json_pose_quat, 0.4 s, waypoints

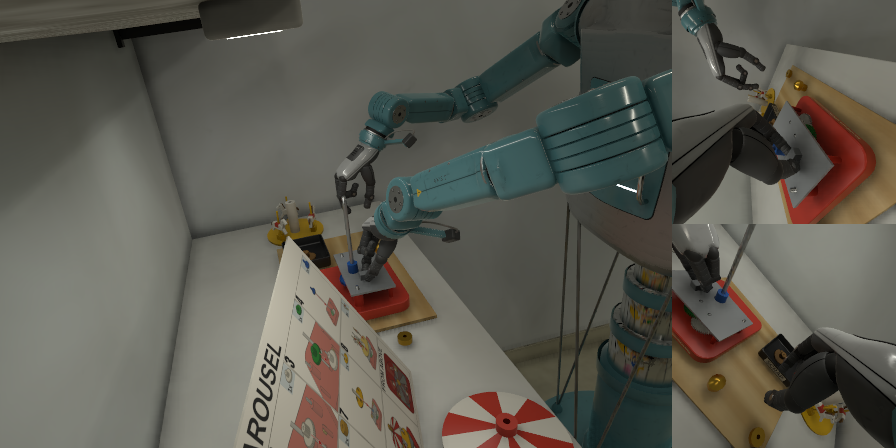R 544 -260 920, 0 0 -100, 96 29 0, 19, tips 15 23 125, 16 70 126, 6 43 74. L 558 -44 882, 39 -1 -92, -12 99 -6, 3, tips 16 -33 124, 16 -58 125, 6 -45 62. Base. Camera 624 678 1338, -3 -90 -44, -99 9 -13
{"right": {"position": [0.544, -0.260, 0.920], "rotation": [0.001, 0.596, 0.803, -0.001], "gripper": 0.019, "thumb": [0.015, 0.023, 0.125], "index": [0.016, 0.070, 0.126], "middle": [0.006, 0.043, 0.074]}, "left": {"position": [0.558, -0.044, 0.882], "rotation": [0.197, -0.063, 0.978, -0.017], "gripper": 0.003, "thumb": [0.016, -0.033, 0.124], "index": [0.016, -0.058, 0.125], "middle": [0.006, -0.045, 0.062]}, "base": [0.000, 0.000, 0.000]}

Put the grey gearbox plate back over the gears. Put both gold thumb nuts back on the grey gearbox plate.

{"right": {"gripper": 0.018, "index": [0.015, 0.070, 0.125], "middle": [0.007, 0.043, 0.074]}, "left": {"position": [0.558, -0.044, 0.879], "gripper": 0.007, "thumb": [0.016, -0.031, 0.124], "index": [0.016, -0.061, 0.125], "middle": [0.006, -0.045, 0.063]}}
